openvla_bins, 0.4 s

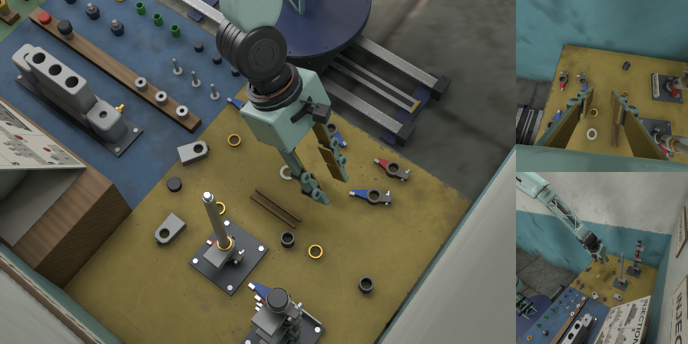R 129 19 1185, 41 62 67, -62 73 -29, 46. Camera 1223, -6 -40 -91

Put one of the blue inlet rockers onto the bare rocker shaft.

191 127 149 123 117 93 66
